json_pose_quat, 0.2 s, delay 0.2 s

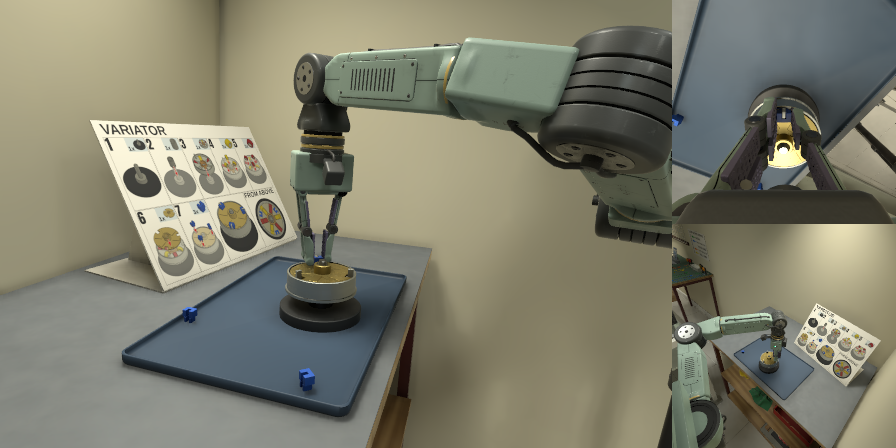R 627 252 92, 1 0 -100, -67 -75 0, 16. Base. Camera 263 764 273, 53 -82 -22, -83 -55 5
{"arm": {"position": [0.627, 0.252, 0.092], "rotation": [0.001, 0.935, -0.356, 0.003], "gripper": 0.016}, "base": [0.000, 0.000, 0.000]}

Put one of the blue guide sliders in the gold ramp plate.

{"arm": {"position": [0.628, 0.252, 0.097], "gripper": 0.009}}
